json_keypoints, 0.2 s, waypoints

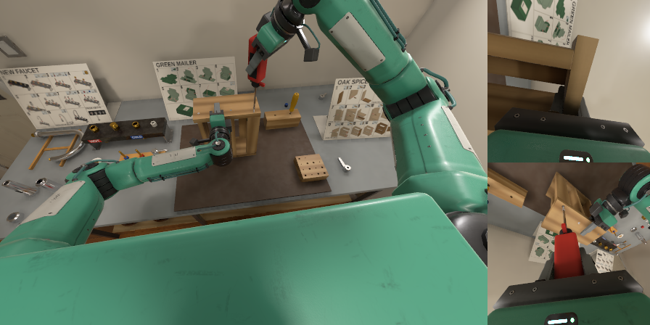R 594 -116 451, 37 38 -85, -71 71 0, 42. L 638 14 276, 100 -1 0, 0 0 100, 18. Base. Head -9 58. Camera 123 -11 701, 52 -8 -85, -15 -99 0
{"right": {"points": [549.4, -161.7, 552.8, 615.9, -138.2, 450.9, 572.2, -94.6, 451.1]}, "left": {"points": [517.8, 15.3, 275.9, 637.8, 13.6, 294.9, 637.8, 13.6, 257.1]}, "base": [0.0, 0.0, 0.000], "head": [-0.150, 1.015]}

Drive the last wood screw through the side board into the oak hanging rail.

{"right": {"points": [550.9, -160.0, 544.1, 613.9, -133.5, 442.1, 577.4, -96.8, 442.2]}, "left": {"points": [517.6, 15.5, 276.6, 637.5, 13.9, 287.8, 637.7, 13.8, 267.8]}, "base": [0.0, 0.0, -0.001]}
